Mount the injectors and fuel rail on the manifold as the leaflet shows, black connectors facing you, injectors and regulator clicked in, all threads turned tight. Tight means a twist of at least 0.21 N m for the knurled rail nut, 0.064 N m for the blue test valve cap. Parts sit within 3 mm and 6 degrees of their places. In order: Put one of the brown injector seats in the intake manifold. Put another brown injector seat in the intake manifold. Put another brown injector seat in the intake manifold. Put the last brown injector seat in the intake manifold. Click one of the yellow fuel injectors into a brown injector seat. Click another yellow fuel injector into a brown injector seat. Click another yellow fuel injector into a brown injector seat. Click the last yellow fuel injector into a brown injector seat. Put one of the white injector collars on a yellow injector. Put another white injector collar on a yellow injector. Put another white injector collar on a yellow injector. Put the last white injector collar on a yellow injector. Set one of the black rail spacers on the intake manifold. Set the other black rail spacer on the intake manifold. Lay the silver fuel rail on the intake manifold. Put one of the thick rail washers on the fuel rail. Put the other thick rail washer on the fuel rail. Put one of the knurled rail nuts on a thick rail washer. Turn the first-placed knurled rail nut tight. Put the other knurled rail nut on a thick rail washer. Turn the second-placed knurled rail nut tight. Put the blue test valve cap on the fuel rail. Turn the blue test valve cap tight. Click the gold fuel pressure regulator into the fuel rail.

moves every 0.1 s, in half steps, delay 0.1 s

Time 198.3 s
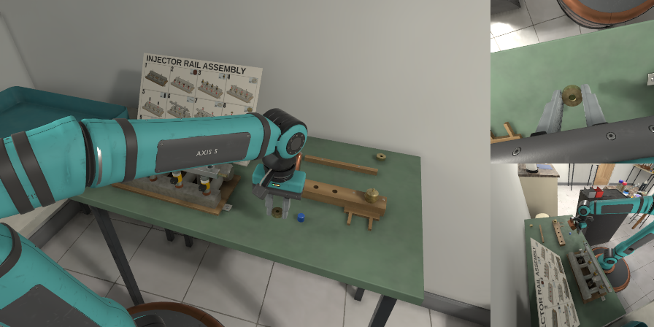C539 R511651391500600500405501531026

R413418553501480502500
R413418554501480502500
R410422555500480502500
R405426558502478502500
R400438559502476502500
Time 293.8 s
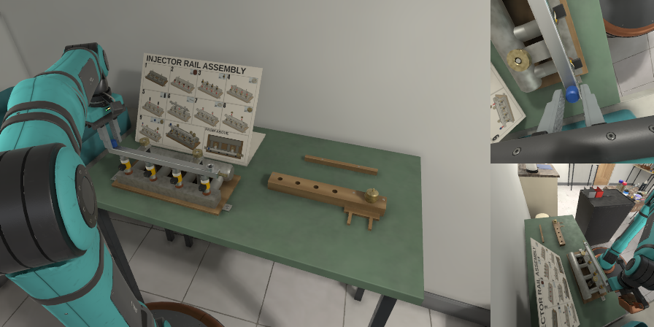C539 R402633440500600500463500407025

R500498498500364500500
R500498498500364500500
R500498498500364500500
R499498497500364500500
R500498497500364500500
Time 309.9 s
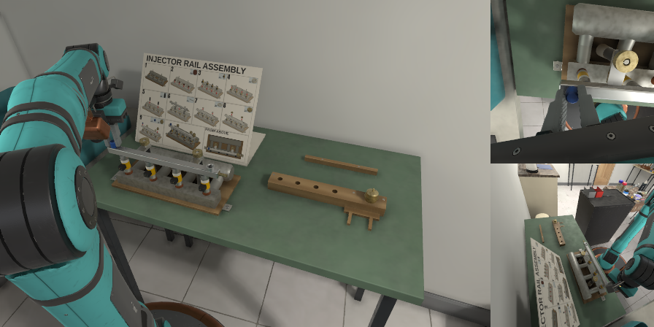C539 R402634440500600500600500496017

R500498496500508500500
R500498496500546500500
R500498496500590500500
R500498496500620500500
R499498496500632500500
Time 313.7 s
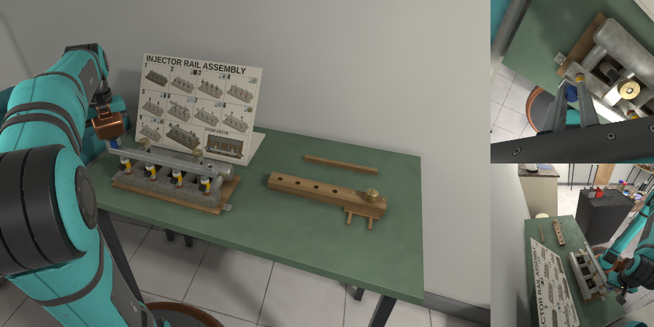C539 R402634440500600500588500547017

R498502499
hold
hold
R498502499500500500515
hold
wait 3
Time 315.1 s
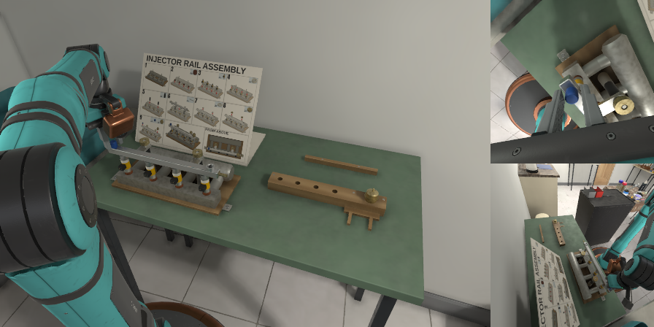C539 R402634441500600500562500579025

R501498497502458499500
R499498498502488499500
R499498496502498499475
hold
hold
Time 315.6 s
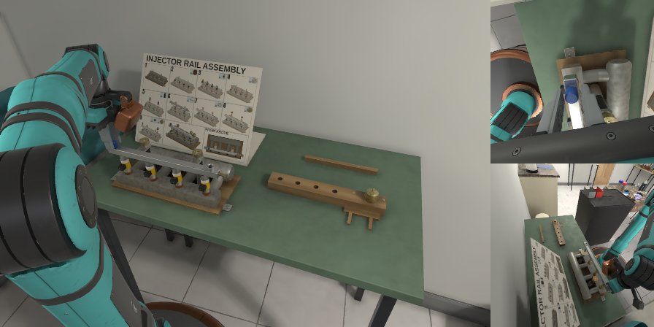C539 R402634441500600500529500596023

hold
R499498498500504500500
R499498498500528500500
R499498498500558500500
R499498498500578500500
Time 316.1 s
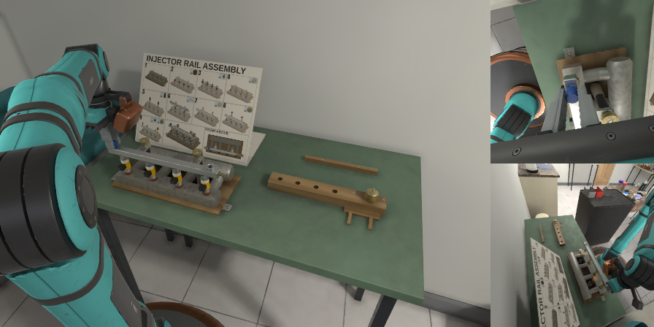C539 R402634440500600500537500593017

R499498498500586500500
R499498498500586500500
R499498498500582500500
R500498497500558500500
hold
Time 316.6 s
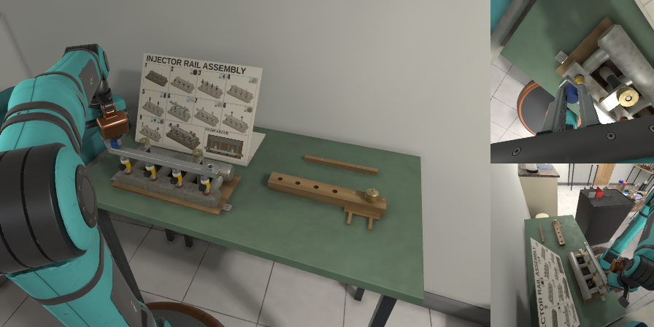C539 R402634441500600500584500554017

R499498497500510500500
hold
hold
R499498497500500500515
hold
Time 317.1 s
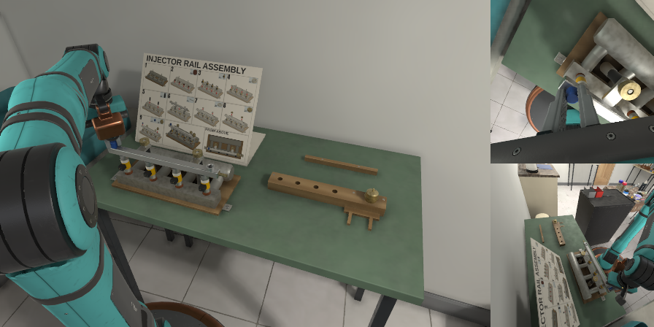C539 R402634440500600500588500547020

hold
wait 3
R501486498
R501472498502500501516
R509456496502496501500
R524450493500490500500
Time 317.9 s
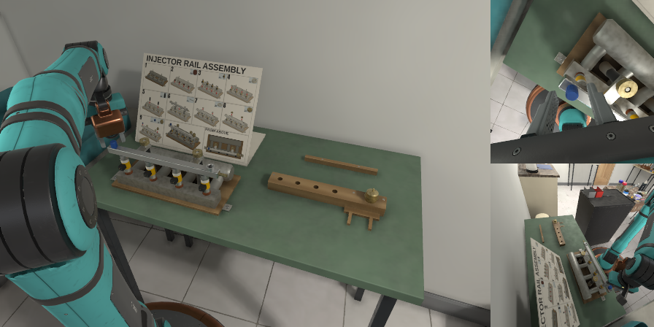C539 R402631441500600500588500548048

R555462487500480500500
R584478481500470500500
R606492476500460500500
R616498475501456498500
R621500475501454498500
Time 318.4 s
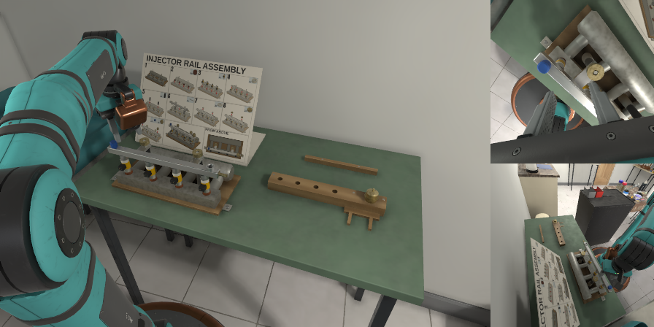C539 R418626438499600500577501564048

R622500475501454499500
R624502476500454497500
R623500476500454497500
R623500476500454497500
R622500476501454497500
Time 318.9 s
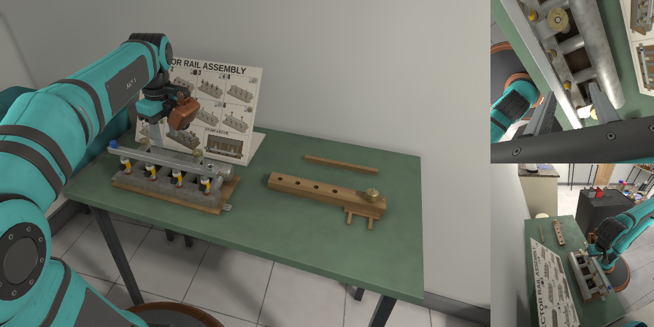C539 R445626433499600500550500587048

R623502476501456497500
R622502475501456497500
R623504475499454498500
R622506475499454498500
R624510476499454496500
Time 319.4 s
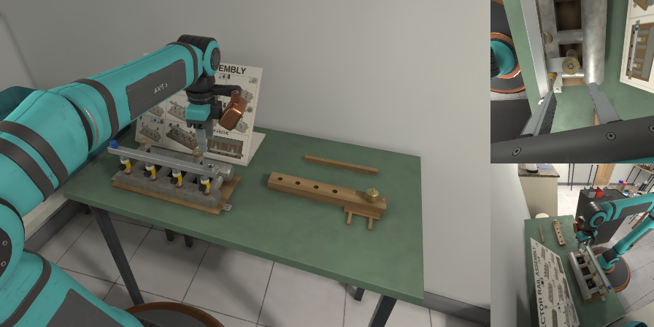C539 R471627428499600500517500599048

R624514475501454496500
R623518476500454496500
R622520476500454498500
R622520477500454498500
R623520475500454498500
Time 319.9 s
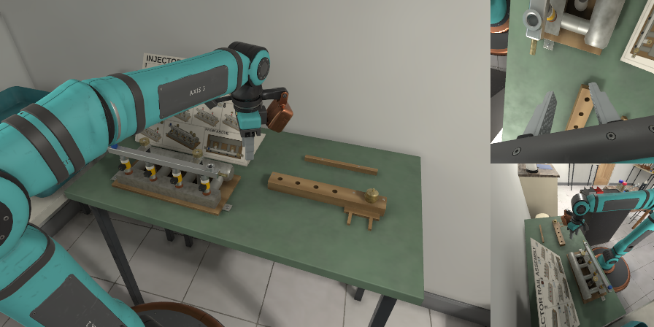C539 R498630423499600500482500598048

R622520475500454498500
R624520476499454498500
R624522476499454497500
R623522476499454497500
R622520475501454498500
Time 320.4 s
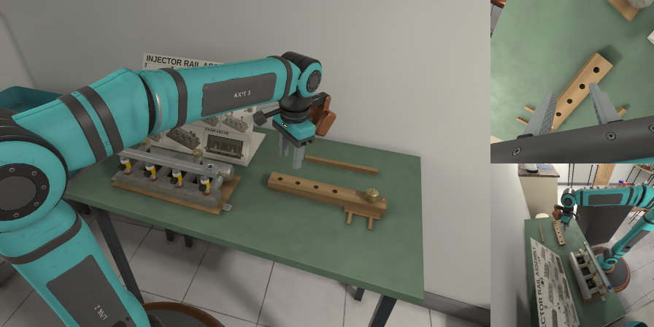C539 R525635418499600500450500586048

R622520475501454498500
R622520476501454498500
R623522476500454497500
R623520478499454499500
R622520478499454499500
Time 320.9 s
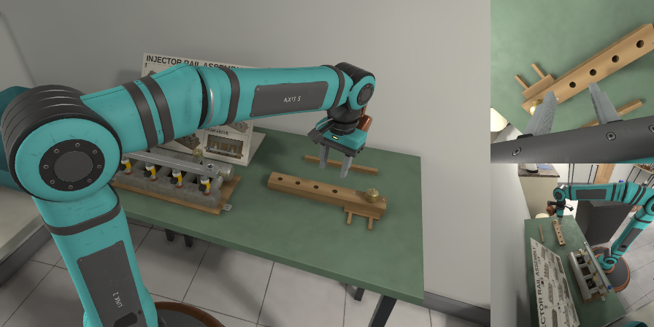C539 R552640413499600501423499564048

R616520477499456498500
R605520478501460497500
R576524484501472497500
R545526491500482500500
R518522496
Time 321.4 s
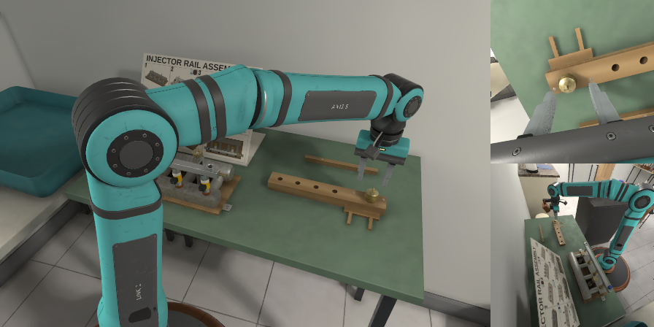C539 R575645409500600500408500539048

R506514498
hold
R497502499
R498500501
hold
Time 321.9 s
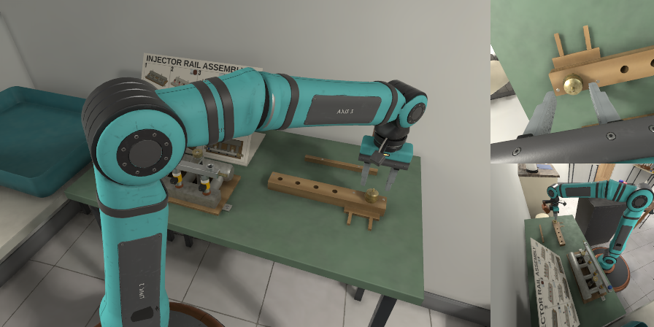C539 R576648408499600500407499537048

hold
hold
hold
R496496501
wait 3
R498508501
R498518501499500498500
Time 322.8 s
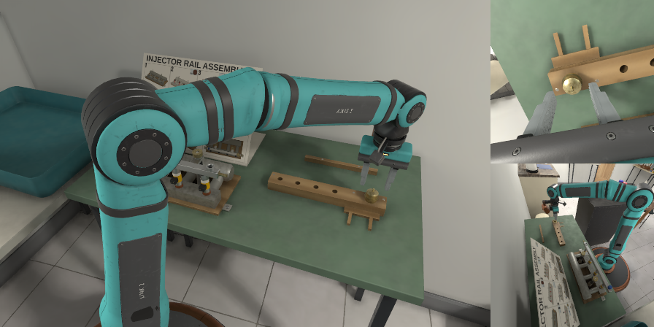C539 R576648408500600500407500537048

R498532501
R497538499
R497536499
R497526499
R498514501
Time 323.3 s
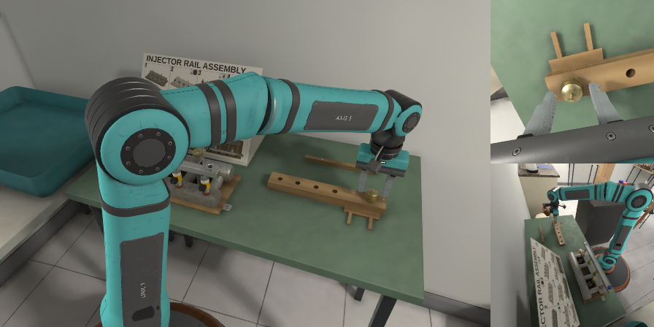C539 R576655409500600500407500537048

R498506501
R498502501
R497500499
R497500499500500500460
R497498499500500500460
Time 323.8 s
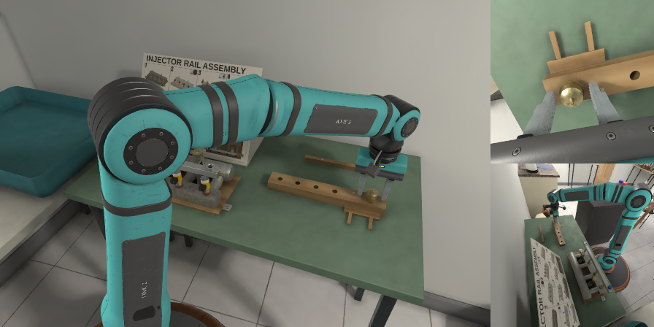C539 R576657409500600500407500537048

R497498499500500500460
R497498499500500500470
hold
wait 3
R498484501
R496472500
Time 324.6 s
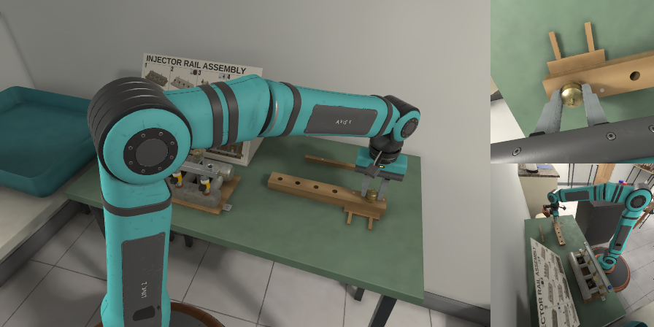C539 R576657409500600500407500537029

R486456501
R468448502
R439448503
R409452504
R385456502
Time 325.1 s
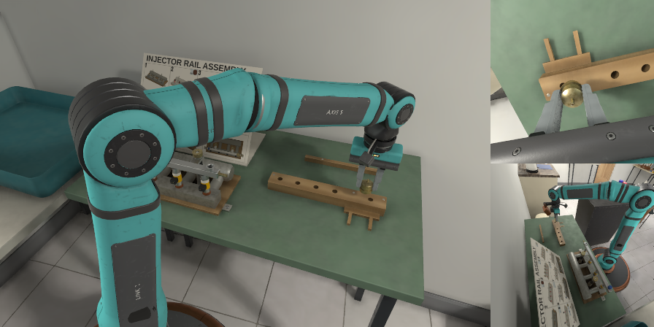C539 R570648409500600500407500537029

R373460505
R370460504
R371460506
R371460506
R371460506
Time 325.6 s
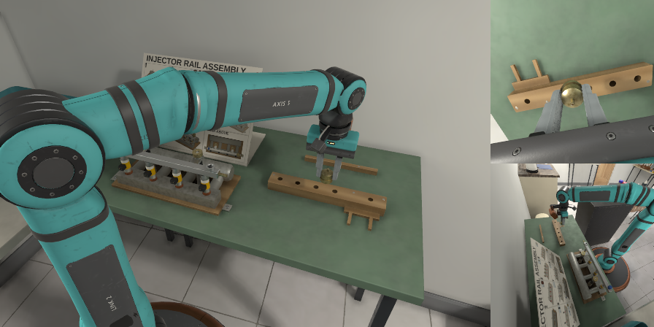C539 R542639410501600500407501537029

R371460506
R370460504
R370460504
R370460504
R373460505
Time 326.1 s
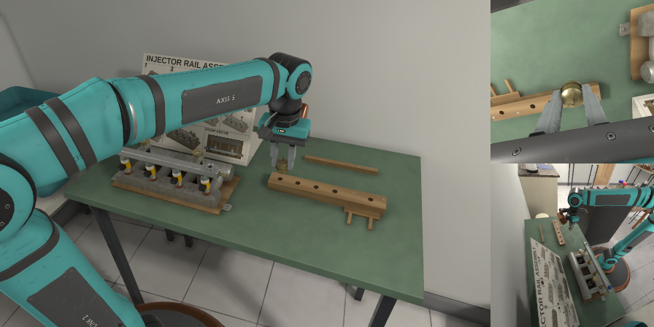C539 R514631411501600499407501537029

R372460503
R370462504
R370462504
R375466504
R384474505501502502500
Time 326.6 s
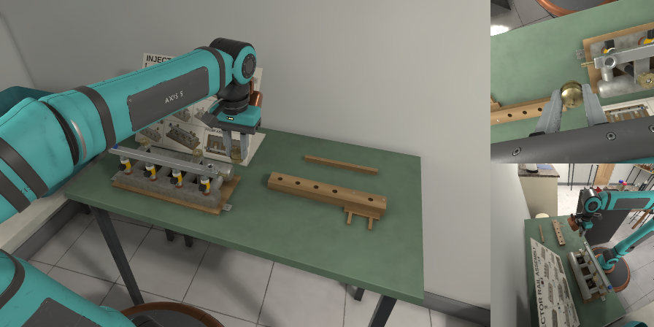C539 R486623413501600500407501537029

R413492504
R442508501
R472516500
R487514501
hold
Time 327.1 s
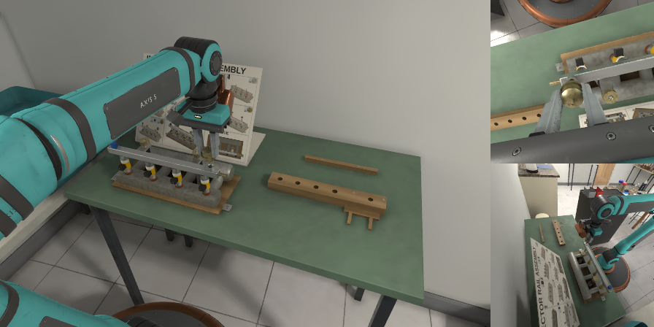C539 R471623413500600500407500537029

R499504498
R499500498
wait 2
R499504498
R499512498
R499516498
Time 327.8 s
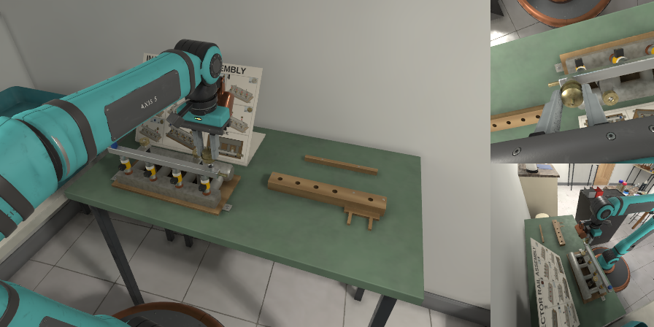C539 R471624413500600500407500538029

R500514500
R500512500
R499514498
R499516498
R497516499
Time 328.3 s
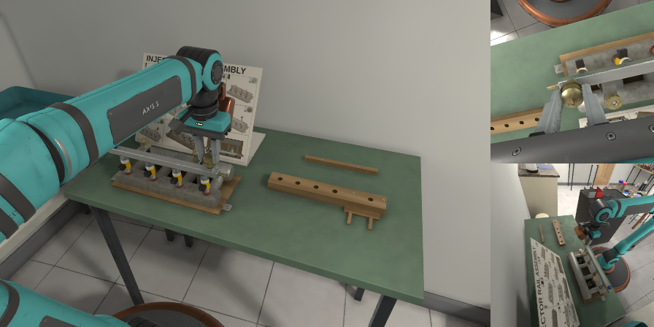C539 R472628413500600500407500538029

R497514499
R497518499
hold
hold
R497514499
R497510499
R497506499
R497502499
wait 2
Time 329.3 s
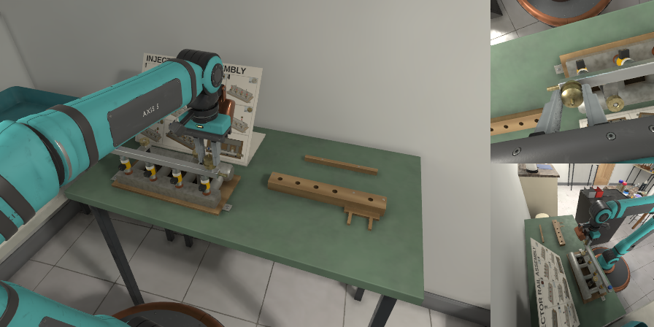C539 R472629413500600500407500538029

R496498500
R496494500
hold
hold
R497494499500498500515
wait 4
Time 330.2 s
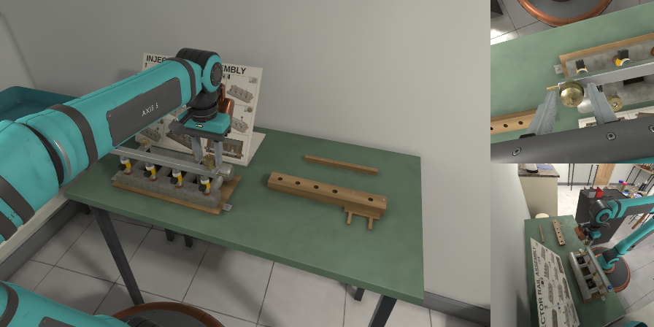C539 R471629413500600500407500537044

R497498499
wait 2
R499486498
R499472498
R497452499
R495436498
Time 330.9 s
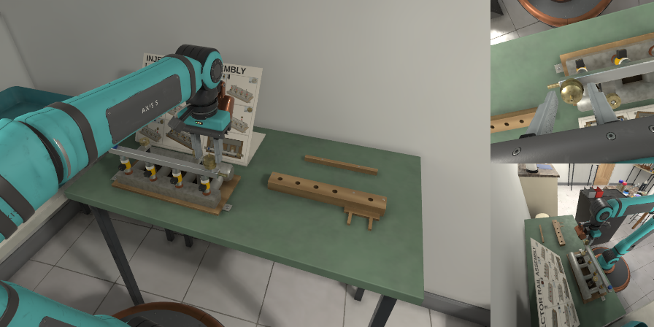C539 R471626413500600500407500537044

R483428496
R469426493
R445430487
R423430485
R406434481
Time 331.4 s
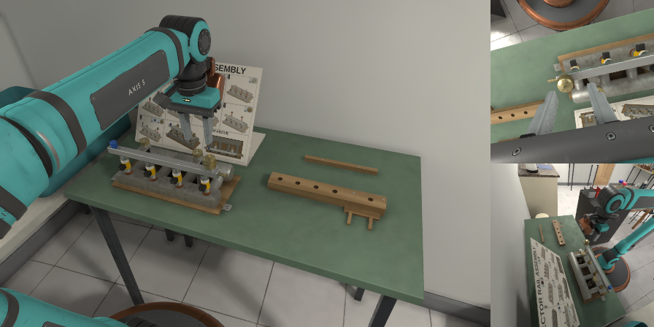C539 R465611412501600500407501537044

R398436480
R401442479
R411448481
R432462486
R453474490
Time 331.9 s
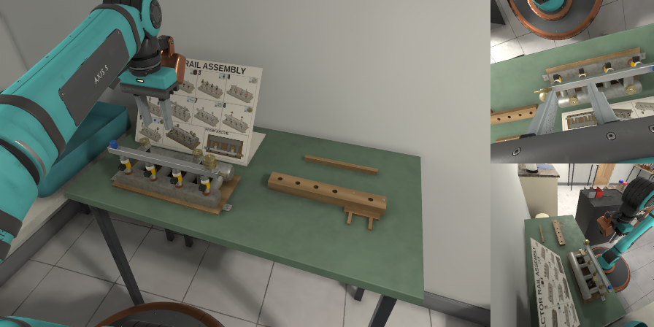C539 R445598408501600500407501537044

R473486496
R484492498
R491496499
hold
R497498499
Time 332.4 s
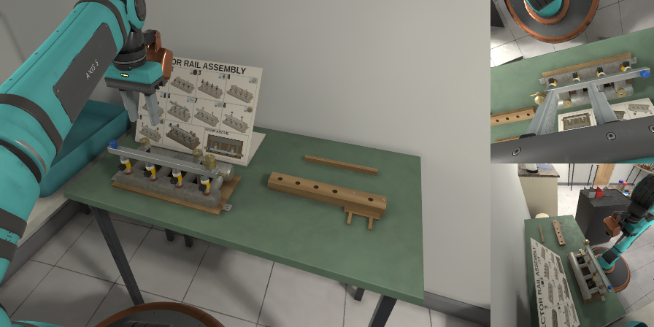C539 R440595407500600500407500537044

hold
hold
hold
hold
hold
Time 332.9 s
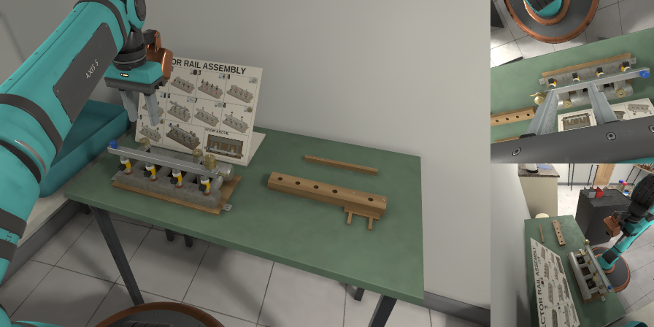C539 R440595407500600500407500537044

hold
hold
hold
hold
hold
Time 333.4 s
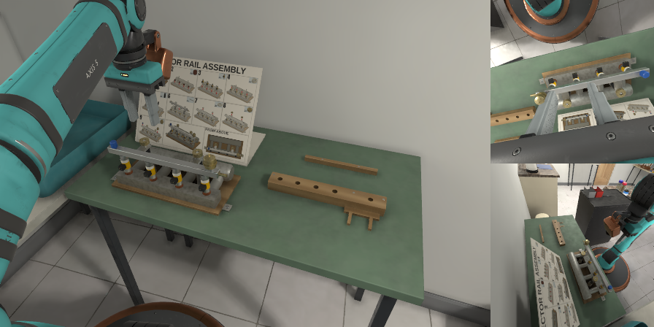C539 R440595407500600500407500537044

done
